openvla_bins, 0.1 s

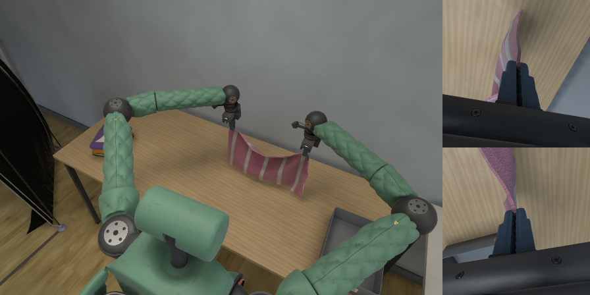R 394 26 1397, 0 65 76, 48 -67 57, 3. L 58 -105 1527, 7 67 74, 48 -67 56, 3. Base. Camera 1332, 1 -72 -70

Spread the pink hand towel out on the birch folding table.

128 136 131 130 129 127 0 125 135 132 130 128 127 1 128 128 128
